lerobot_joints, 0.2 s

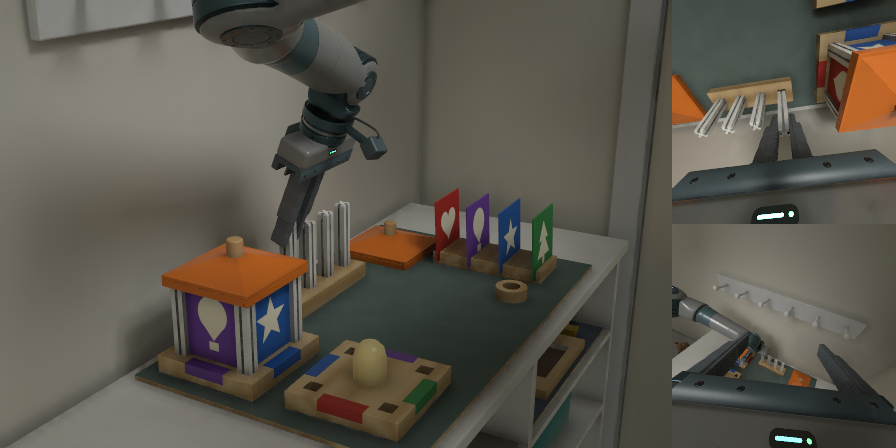R joints 68 25 -33 140 -122 100 44, 550 -37 623, 65 58 -50, 66 -75 0, 128. L joints 72 33 -102 89 50 -66 91, 705 235 132, 36 14 -92, -37 93 0, 17. Torso joints 874. Camera -307 895 577, 76 -56 -34, -60 -80 -1
{"right_j1.pos": 67.8, "right_j2.pos": 24.9, "right_j3.pos": -32.8, "right_j4.pos": 139.9, "right_j5.pos": -122.0, "right_j6.pos": 100.4, "right_j7.pos": 43.5, "right_grip.pos": 100, "left_j1.pos": 72.3, "left_j2.pos": 33.5, "left_j3.pos": -102.4, "left_j4.pos": 88.5, "left_j5.pos": 50.2, "left_j6.pos": -66.1, "left_j7.pos": 91.1, "left_grip.pos": 13, "t1.pos": 874.3}

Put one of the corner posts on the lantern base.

{"right_j1.pos": 67.8, "right_j2.pos": 24.9, "right_j3.pos": -32.8, "right_j4.pos": 139.9, "right_j5.pos": -122.1, "right_j6.pos": 100.4, "right_j7.pos": 43.6, "right_grip.pos": 100, "left_j1.pos": 75.7, "left_j2.pos": 36.0, "left_j3.pos": -101.0, "left_j4.pos": 94.3, "left_j5.pos": 52.6, "left_j6.pos": -70.5, "left_j7.pos": 91.1, "left_grip.pos": 1, "t1.pos": 874.7}
